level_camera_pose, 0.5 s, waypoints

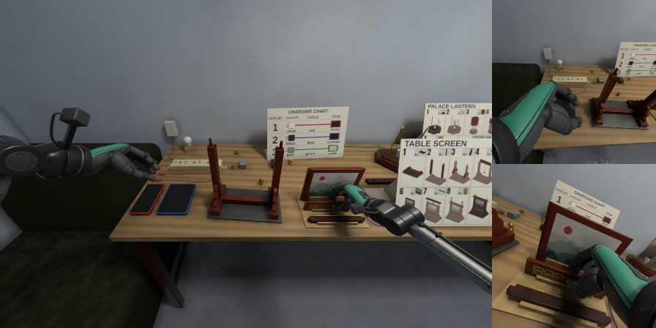R 319 486 433, -27 89 38, 9 -37 92, 18, tips 15 31 124, 24 63 125, 6 63 125, -10 40 66, -22 39 59. L -244 283 354, 61 77 16, 25 0 -97, 20, tips 15 -29 124, 24 -65 126, 6 -64 125, -10 -40 66, -22 -39 59. Base. Head 0 30. Camera 1335, 0 59 81, 100 0 0
R580621358473589538509463592018t500500500i500500500m500500500r500500500l500500500 L439571338561577516525500403020t500500500i500500500m500500500r500500500l500500500 B500500500 E500500

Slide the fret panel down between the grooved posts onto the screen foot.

R580622358474589538510464593010t500504500i500496500m500496500r499500500l500500499 Lt500501500
